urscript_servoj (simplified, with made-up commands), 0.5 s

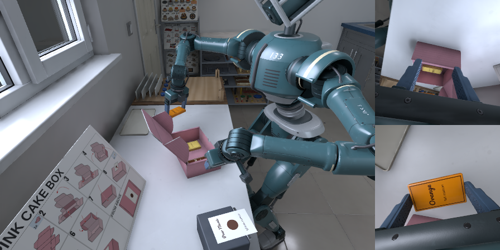R joints 95 48 -105 114 -101 87 -46, 428 -229 116, 8 -20 -98, -92 -39 0, 94. L joints 69 67 -77 110 -71 64 -56, 416 202 127, 0 -58 -82, 100 0 0, 57. Torso joints 340. Base. Camera 675 696 641, -26 -80 -54, -94 34 -4
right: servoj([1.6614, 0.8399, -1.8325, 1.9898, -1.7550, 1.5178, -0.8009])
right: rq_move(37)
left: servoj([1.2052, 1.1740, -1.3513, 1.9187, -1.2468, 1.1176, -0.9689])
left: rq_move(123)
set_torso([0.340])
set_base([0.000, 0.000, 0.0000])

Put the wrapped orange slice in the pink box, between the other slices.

right: servoj([1.5982, 0.4841, -1.7630, 1.9343, -1.6573, 1.6001, -0.2025])
right: rq_move(48)
left: servoj([1.2017, 1.1737, -1.3534, 1.9179, -1.2493, 1.1130, -0.9718])
set_torso([0.343])
set_base([0.000, 0.000, 0.0005])
